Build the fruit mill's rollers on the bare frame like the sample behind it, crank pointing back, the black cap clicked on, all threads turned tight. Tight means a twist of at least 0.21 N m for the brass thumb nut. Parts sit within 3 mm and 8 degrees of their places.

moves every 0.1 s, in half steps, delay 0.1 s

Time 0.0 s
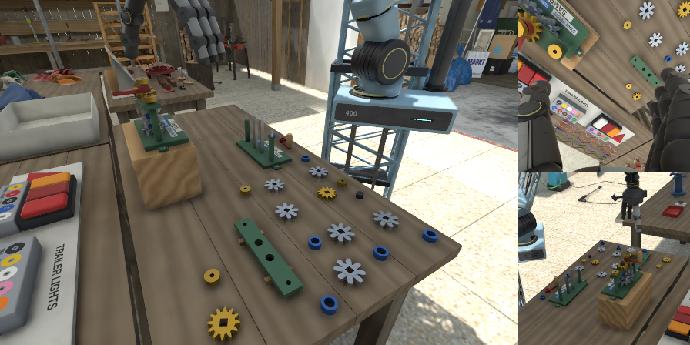C531 R462514383500600500594500466152t500408676i530590678m500590678r470590678e547426459

hold
B495500500
B482500500
B465500501
B453500501
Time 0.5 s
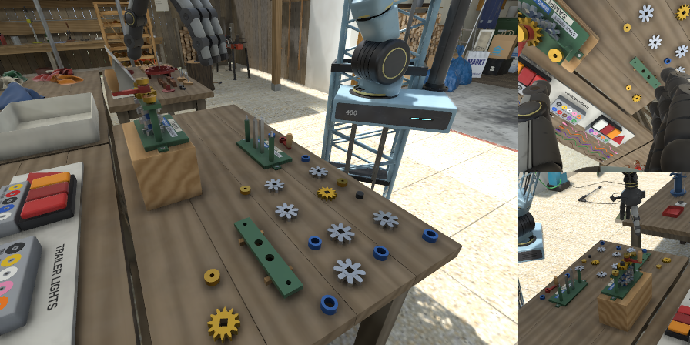C531 R463515387500600500594500466152t500408676i530590678m500590678r470590678e548426462

B448500501
B452500501
B463500501
B480500500
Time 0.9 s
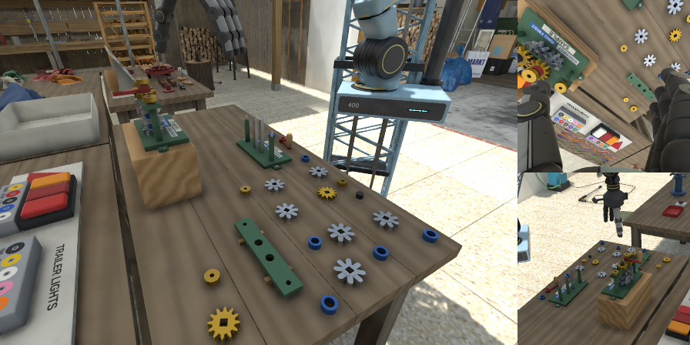C531 R471514406500600500594500466152t500408676i530590678m500590678r470590678e555426480

hold
hold
hold
hold
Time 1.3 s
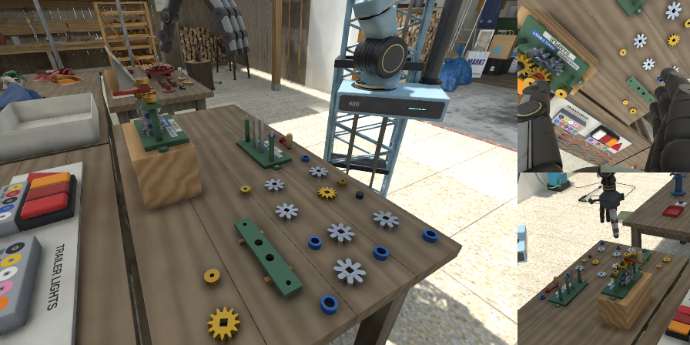C531 R472514408500600500594500467152t500408676i530590678m500590678r470590678e557426485

Ri500501500r500501500
Ri500508497r500508497
Ri500517491r500517491
Ri500528483r500528483
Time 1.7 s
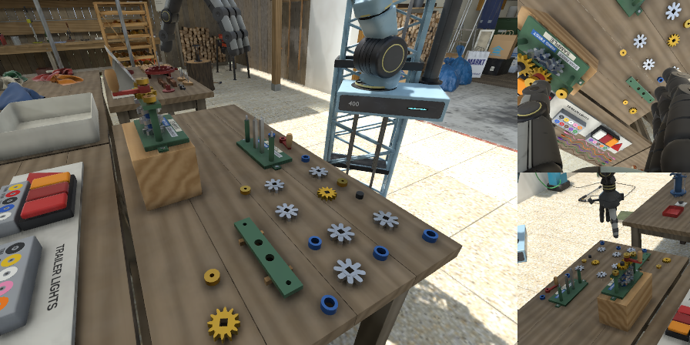C531 R472514409500600500594500466152t500408676i530595677m500590678r470595677e557426485

Ri500523485r500523485
Ri500516489r500516489
Ri500508493r500508493
hold
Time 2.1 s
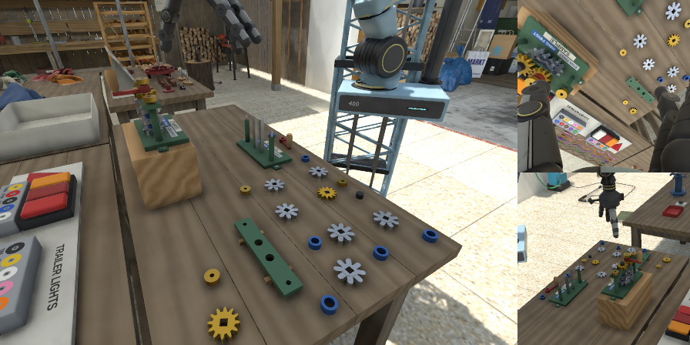C531 R472514409500600500594500466152t500407676i530622659m500590678r470622659e557426485

Ri500503497r500503497
R500494500t500503500i500503497m500498500r500503497
R503472499t500506500m500494500
R514464502t500509500m500491500
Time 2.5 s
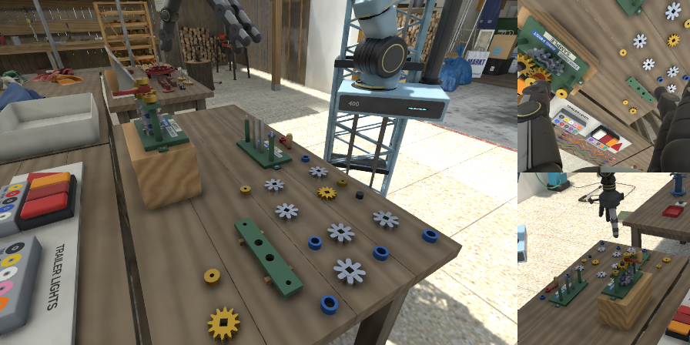C531 R472513409500600500594500466152t500409676i530621660m500589678r470621660e557426485

R541490507500502500500t500510500m500490500
R565530512500504500500t500510499m500490499
R575560514500504500500t500508499m500490499
R577576515500504500500t500507500m500490500
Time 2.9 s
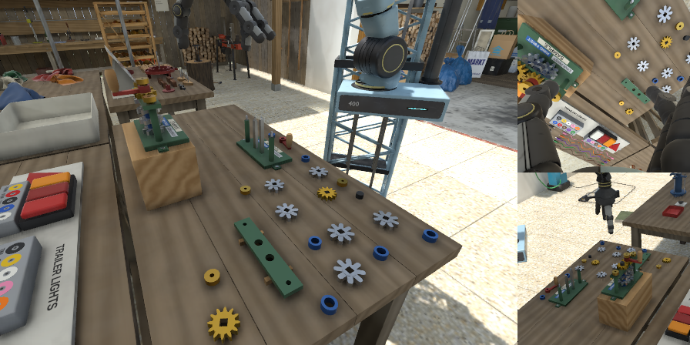C531 R481514410500600500594500465130t500421676i530620661m500575678r470620661e563423487

R575584514500504500500t500506500m500490500
R575584514500504500500t500507500m500490500
R575582514501504498500t500507500m500489500
R573582513501504498500t500508500m500489500
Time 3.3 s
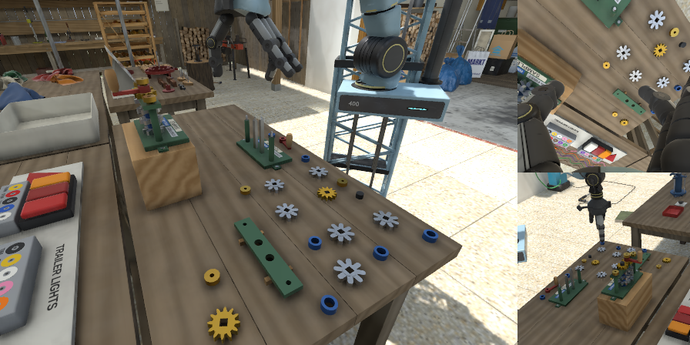C531 R497531413499600500593501462110t500429676i530620661m500562678r470620661e572419489

R573582513498504499500t500508500m500489500
R575582514498504499500t500509500m500489500
R575582514t500509499m500489500
R573584513501504498500t500509499m500495500
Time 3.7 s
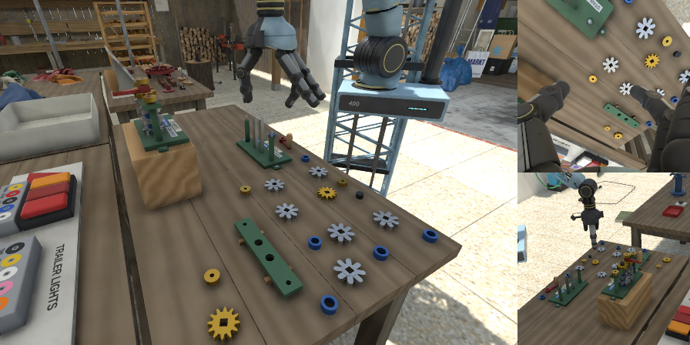C531 R512549416500600500591500459088t500438676i530620661m500549678r470620661e576417490

R573584513t500509500m500495500
R575582514500504500500t500509500m500496500
R575582514500504500500t500510500m500496500
R575582514500504500500t500510500
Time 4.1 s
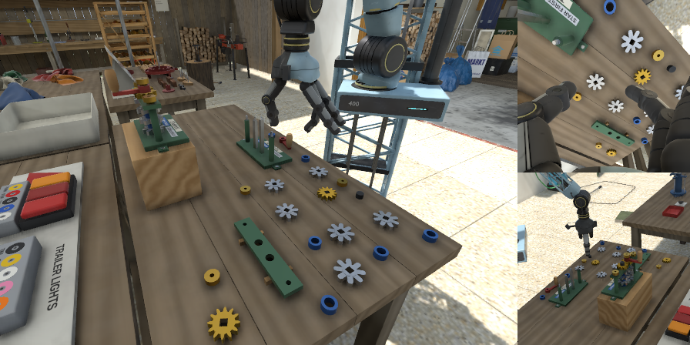C531 R527566419500600500590500457072t500448676i530620661m500543678r470620661e577418488

R575584514500504500500t500505500i500504497m500491499r500504497
R571584512t500501500i500505496m500499500r500504496
R565586512498502499500t500502500r500504496
R552582510498502499500t500503500
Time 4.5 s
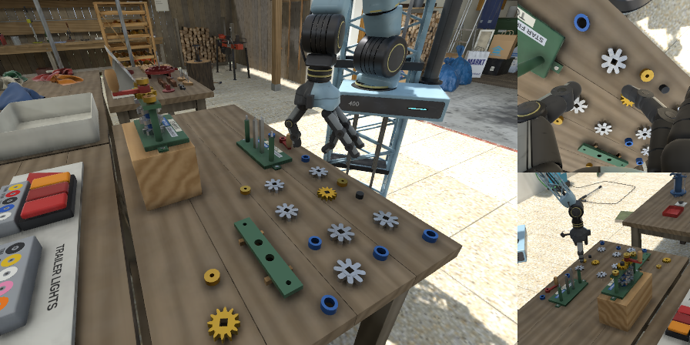C531 R542584422500600500589501454061t500454676i530624658m500538678r470623659e575420482

R530570507
R513550501m500501500
R503526499
R502506501500500500500
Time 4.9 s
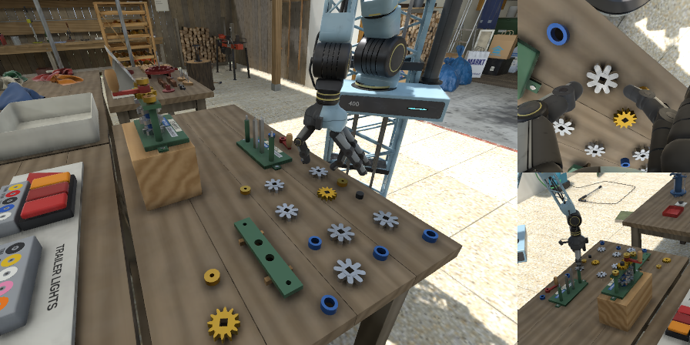C531 R548597423500600500589500454061t500456676i530623658m500540678r470625657e569424472

hold
R500498500
R498504499
R497514501500498500500
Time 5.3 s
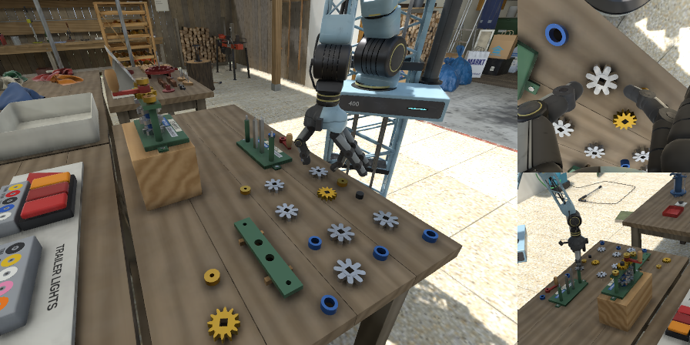C531 R548597423500600500589500454061t500457676i530623658m500541678r470625657e569425471

R497524501500496500500
R499528502
R499526502
R499524502
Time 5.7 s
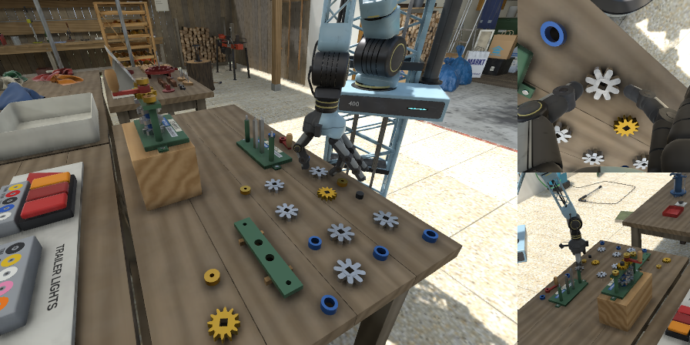C531 R548602423500600500589500455061t500457676i530623658m500541678r470625657e566427468

R500520500
R500512500
hold
hold
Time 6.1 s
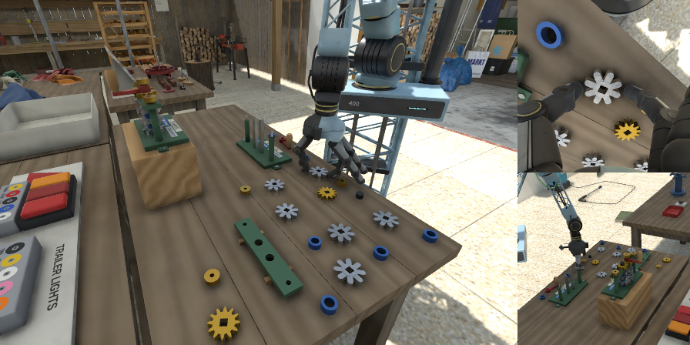C531 R548604423500600500589500455061t500456676i530623658m500541677r470625657e565428466

Rt500502500m500499501
Rt500505500m500496501
hold
hold
hold
hold
Rt500505500m500501501
hold
hold
hold
Rt500505500
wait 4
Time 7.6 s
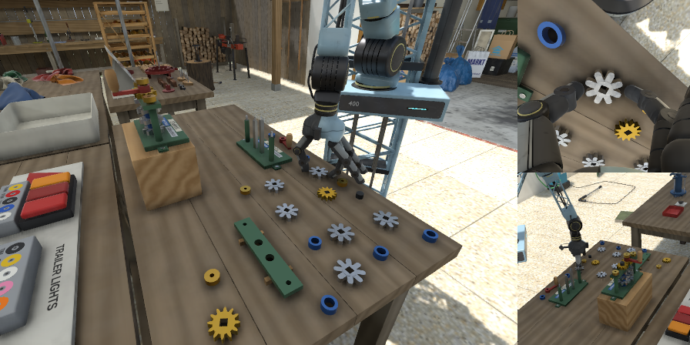C531 R547604423500600500589500455060t500458676i530623658m500542677r470625657e565428466

Rt500502500m500499501
Rt500507499i500499501m500490499r500496504
Rt500513498i500495504m500481497r500493506
R501504498t500516497i500491507m500477496r500493506
R503482497t500517497i500492507m500482496r500492506
R502452501499502497500t500517496i500492506m500484496r500492506
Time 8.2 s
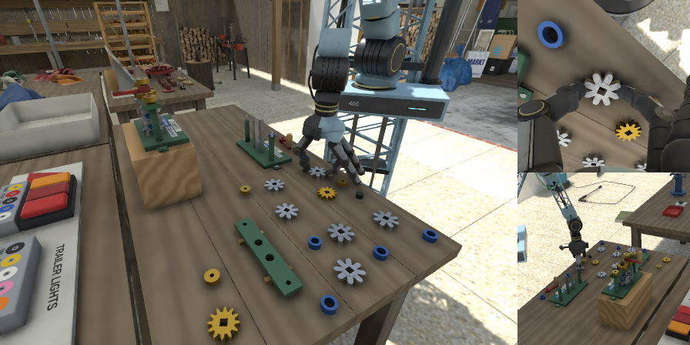C531 R547604423499600500589501455044t500463675i530617664m500530676r470618662e565428465

R493416506499508497500t500516497i500492505m500482496r500492506
R487400509499514497500i500492505m500481495r500492505
R478404514500526500500i500492505m500480494r500492505
R471420520500534500500i500492505m500479494r500492505
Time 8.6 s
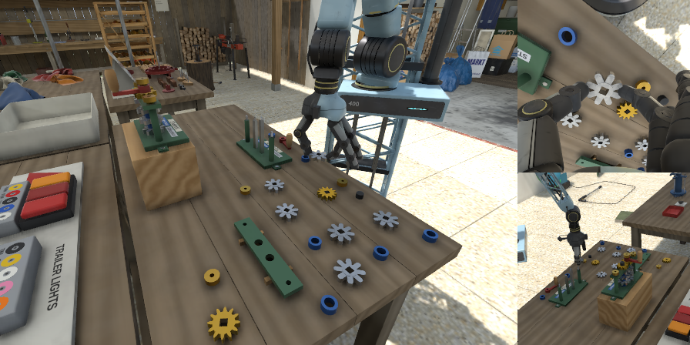C531 R546587424500600499586500449043t500466675i530607670m500532677r470608670e573421478

R468438523501538498500r500492505
R467454525501540498500
R467464525500540500500
R467470525502540501500
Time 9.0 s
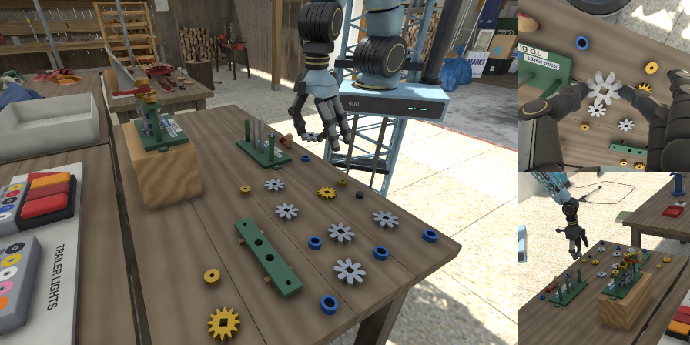C531 R539575429500600499569499427043t500466676i530600674m500532677r470600675e582416488

R467474525502538501500
R466480522500538500500
R468482523500538500500
R467484525500538500500
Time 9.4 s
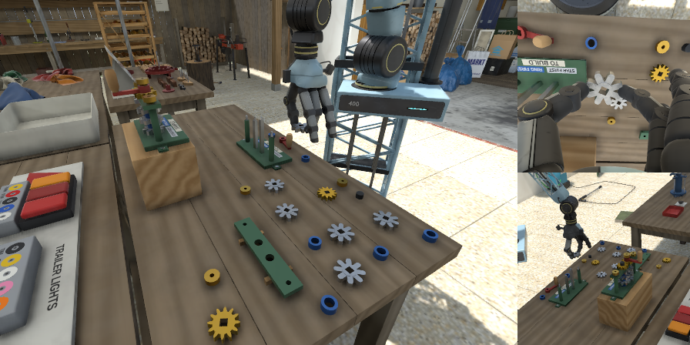C531 R532570434500600499546500411043t500466676i530600675m500532677r470599675e585415491

R467486525502538501500
R467486525502538501500
R468486523500540500500
R468484523500540500500
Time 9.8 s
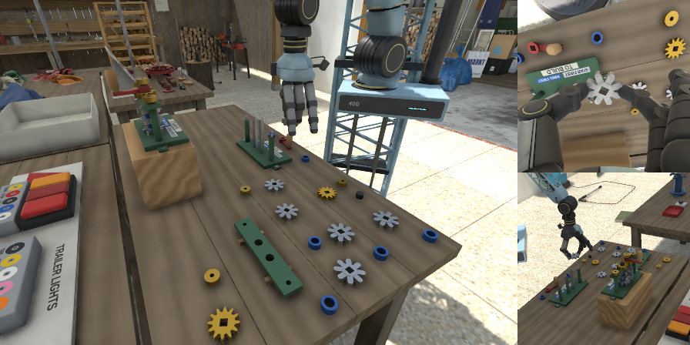C531 R526567439500600500520500402043t500466676i530600675m500532677r470599675e586415493

R467486525500538500500
R467486525500538500500
R467486525502538501500
R468484523502538501500
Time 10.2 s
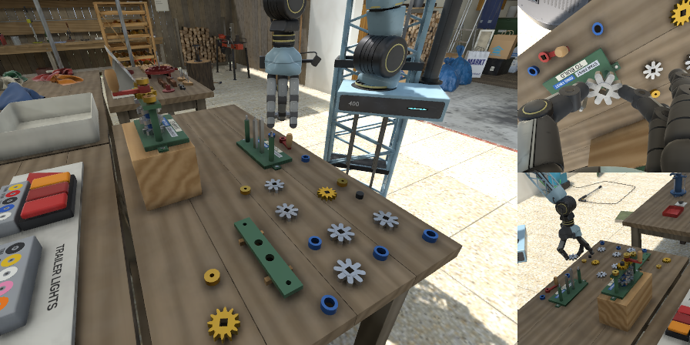C531 R519564444500600500491500400043t500466676i530600675m500532677r470599675e586415494

R468486523500538500500
R470486524500538500500
R467486525500538500500
R468488523502538501500
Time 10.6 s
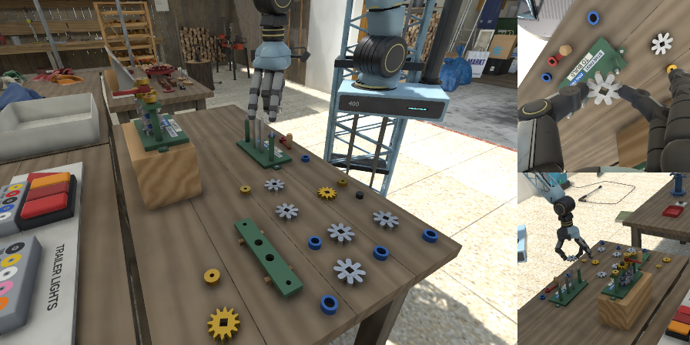C531 R512561449500600500464500407043t500466676i530600675m500532677r470599675e585415495

R468498523502538501500
R473510521500534500500
R480526515499524502500
R487532509499514502500
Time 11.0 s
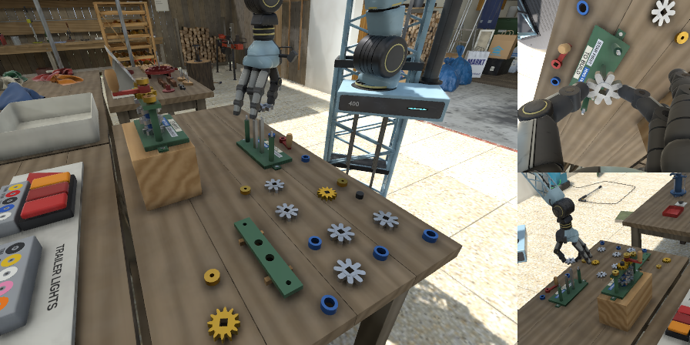C531 R506561453500600500442500419043t500466676i530600675m500532677r470599675e583415495

R495522502
hold
R502498501
hold
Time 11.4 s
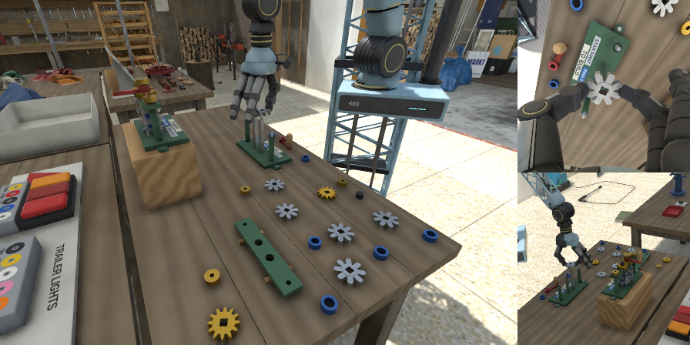C531 R505565454500600500438500421043t500466676i530600675m500532677r470599675e579416493

R499502502
R494508508
R492514512
R494522508
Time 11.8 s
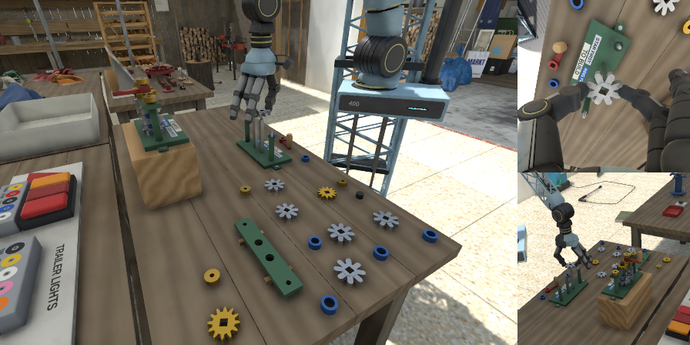C531 R504566455500600500439500421043t500466676i530600675m500532677r470599675e579416493

R499526502
R500530500
R500532500
R500542500
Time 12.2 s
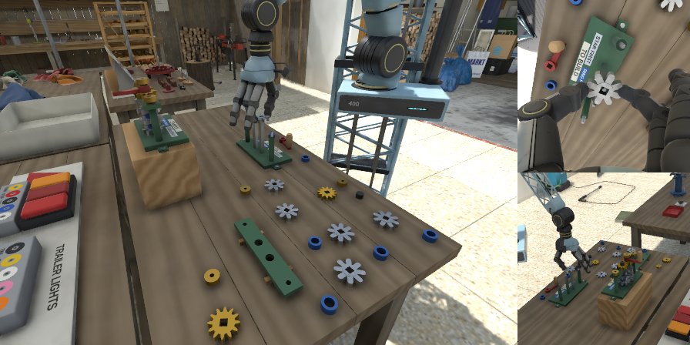C531 R503572456500600500439500421043t500466676i530600675m500532677r470599675e575418492

R500552500e457516487
R499562502
R499568502
R501570503
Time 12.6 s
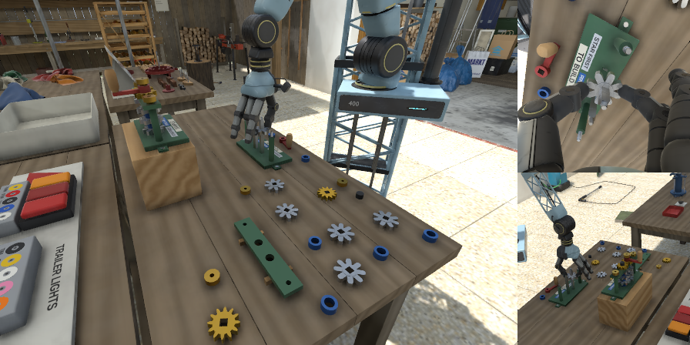C531 R504583455500600500439500421042t500466676i530600675m500532677r470599675e567421489

R499568502
R499556502
R499542502
R499530502
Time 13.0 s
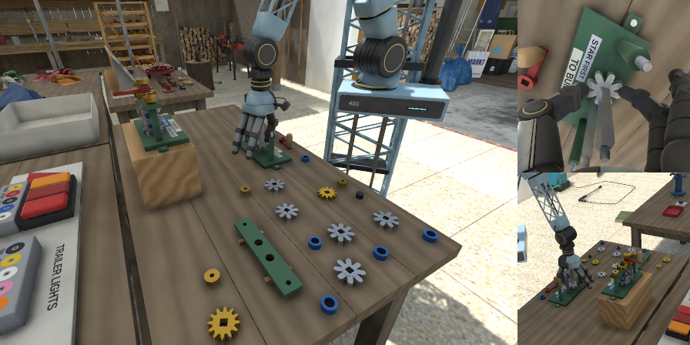C531 R504596455500600500439500421042t500466676i530600675m500532677r470599675e556426483

R499522502
hold
hold
hold
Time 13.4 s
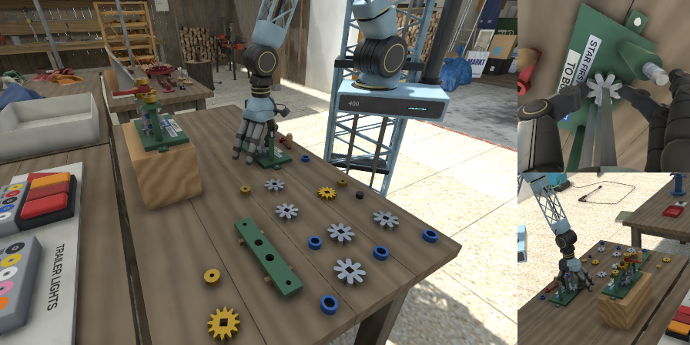C531 R504600455500600500439500421042t500466676i530600675m500532677r470599675e552429482

R499500502t500511497m500481494
R499502502t500505499m500491498
R499500502t500499500m500500501
R499496502m500501500
R499476502t500499500
